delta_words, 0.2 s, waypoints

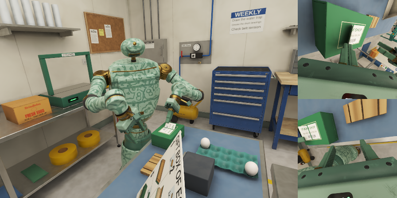R -70 384 652, 37 91 21, -48 38 -79, 66. L 82 407 821, -39 73 -56, -41 -68 -61, 0. Base. Camera 501, -2 31 95, 100 6 0

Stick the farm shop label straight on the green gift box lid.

R right 0 L down 1 tipaway 0 open 1 B500500500
